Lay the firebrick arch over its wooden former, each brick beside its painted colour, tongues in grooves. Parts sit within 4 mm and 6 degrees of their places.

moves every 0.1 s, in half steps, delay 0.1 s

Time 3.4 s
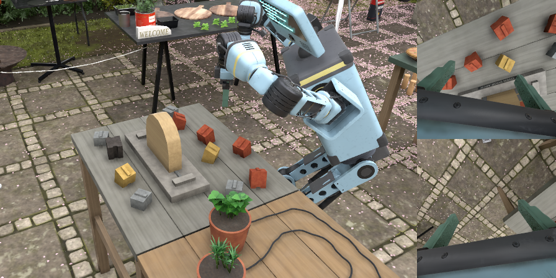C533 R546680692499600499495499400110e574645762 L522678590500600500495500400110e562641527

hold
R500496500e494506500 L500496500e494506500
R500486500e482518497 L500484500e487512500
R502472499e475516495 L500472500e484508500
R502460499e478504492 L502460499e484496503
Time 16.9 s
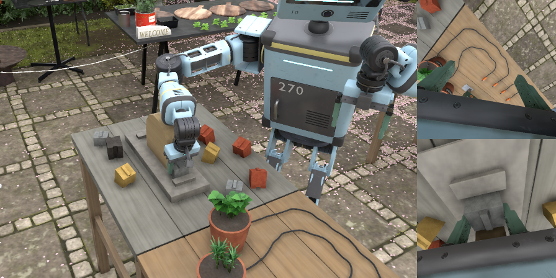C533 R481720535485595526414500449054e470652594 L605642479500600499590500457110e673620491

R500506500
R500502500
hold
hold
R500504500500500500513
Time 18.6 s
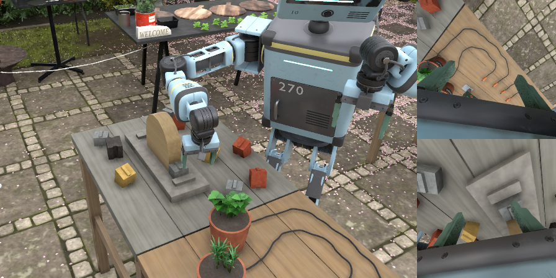C533 R503707524495597522402500480085e476650583 L605642479500600499590500456110e673620491

R586518490492536499500e516514479
R585516486492536499500e521512472
R586516477492534499500e527514467
R576516478494530500500
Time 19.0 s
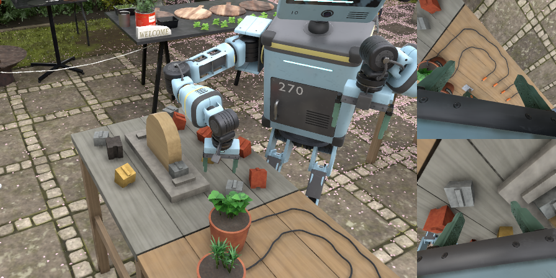C533 R522711521501599516400500507085e481653577 L605642479500600499590499457110e673621491

R558516485496522501500
R535512492497512500500
R515506496497506500500
hold
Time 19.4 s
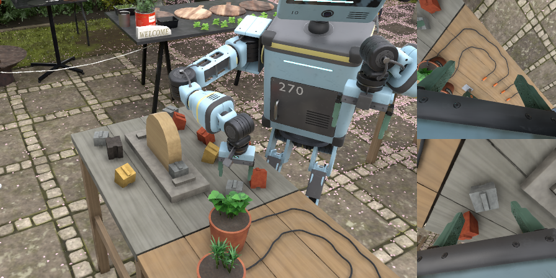C533 R531713518502599514402500519085e484655573 L605642479500600499590500456110e673621491

hold
hold
hold
R500526500502498499500
R500552500
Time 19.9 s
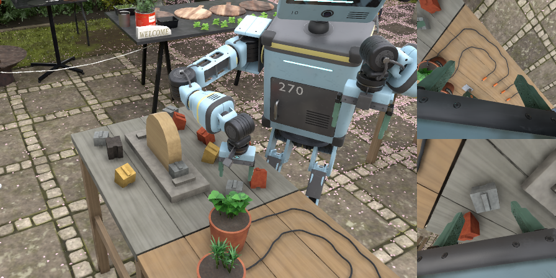C533 R531715518503599514402500518085e485656573 L605642479500600499590500456110e673621491

R501568502
R500566503498500501460
R500546503498500501460
R501522502499500498460
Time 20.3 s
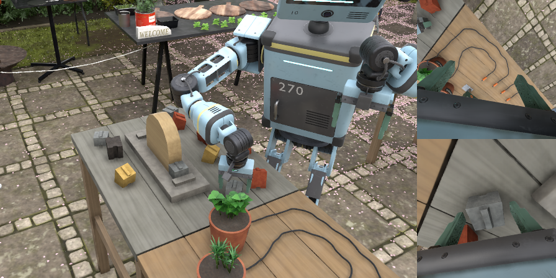C533 R531728519502599514402500518067e486663573 L605642479500600499590500457110e673621491

R500506500499500498460
R500502500500500500460
R500502500500500500490
R498502501500500500490
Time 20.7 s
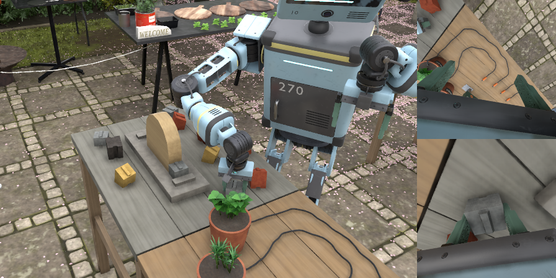C533 R531729519503599514402500518055e486663574 L605642479500600499590500457110e673621491

R498502501500500500490
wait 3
R494482502
R486460502500498500500
R467436504500488500500
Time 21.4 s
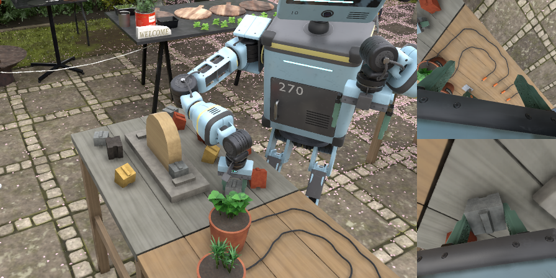C533 R529725519503599514402500517055e485661574 L605642479500600499590500456110e673621491

R448430510500478500500
R431444514500470500500
R423464518500464500500
R422472519500464500500
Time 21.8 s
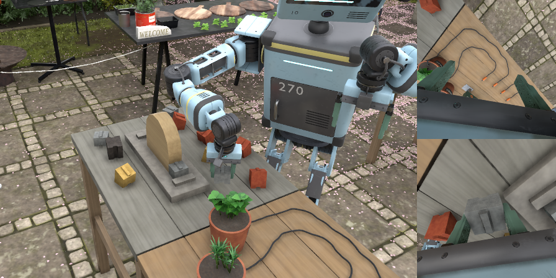C533 R515713522500599514400500495055e477654581 L605642479500600499590500456110e673621491

R423472521500464500500
R427472522500464500500
R426472521500464500500
R423476521500466500500
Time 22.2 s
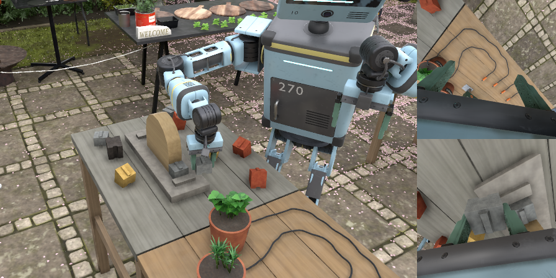C533 R498707527496599512405500468055e471649591 L605642479500600499590500457110e673621491

R424484522501468502500
R436494517501474502500
R452498512500482500500
R475500505500490500500
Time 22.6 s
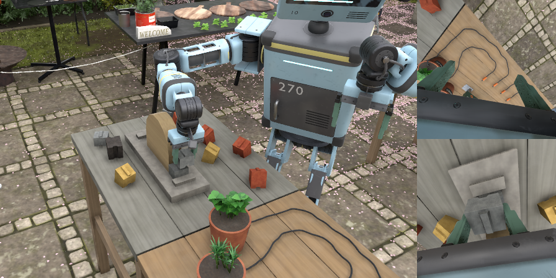C533 R484705531493599512413500450055e468647598 L605642479500600499590500457110e673621491

R491500502
hold
hold
R497506505
R495514512
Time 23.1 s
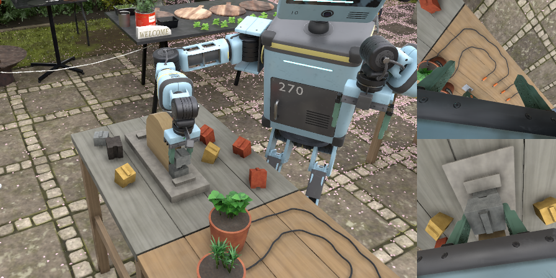C533 R483706531493599512414500449055e467647599 L605642479500600499590500457110e673621491

R493518514
R495518510
R497516505
R498512501e498498501
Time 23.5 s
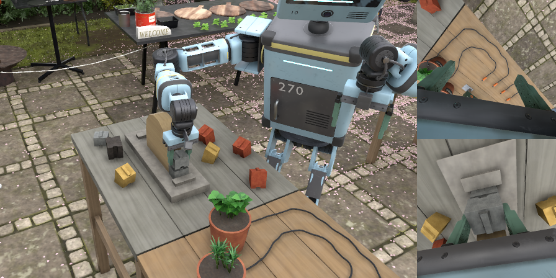C533 R482710534493599512414500449055e467649601 L605642479500600499590500456110e673621491

R500508500
R500504500
hold
hold
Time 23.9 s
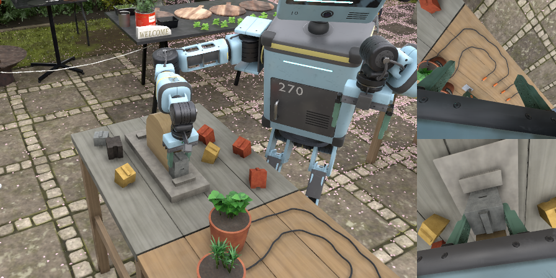C533 R482711534493599512414500449055e467648601 L605642479500600499590500457110e673621491

hold
R500502500499502498513
hold
R500502500500500500500
R500500500
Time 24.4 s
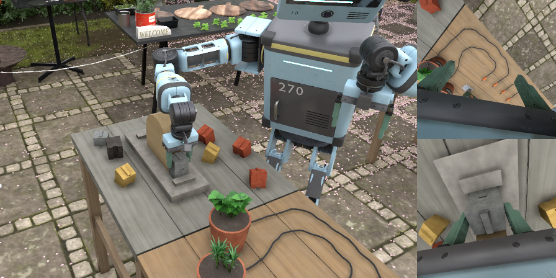C533 R482712534493599511414500450068e467649601 L605642479500600499590500456110e673621491

R502488499500500500518
R506466498
R515444493
R531434487
